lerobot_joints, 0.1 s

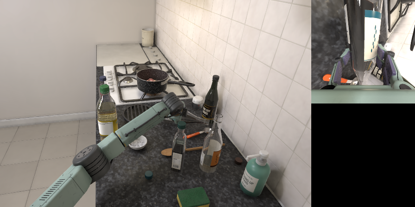R joints -58 87 58 44 -38 -72 54, 858 580 970, 41 59 -69, 40 57 72, 66. Torso joints 615. Base. Camera 503 -248 1581, 23 82 -52, 97 -25 3
{"j1.pos": -58.0, "j2.pos": 87.4, "j3.pos": 58.3, "j4.pos": 43.9, "j5.pos": -37.5, "j6.pos": -71.6, "j7.pos": 54.4, "grip.pos": 55, "t1.pos": 615.5, "forward.pos": 0.0, "left.pos": 0.0, "turn_left.pos": 0.0}

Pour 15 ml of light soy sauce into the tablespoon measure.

{"j1.pos": -58.1, "j2.pos": 87.5, "j3.pos": 58.3, "j4.pos": 44.3, "j5.pos": -37.4, "j6.pos": -71.8, "j7.pos": 54.3, "grip.pos": 47, "t1.pos": 615.7, "forward.pos": 0.0, "left.pos": -0.1, "turn_left.pos": 0.0}
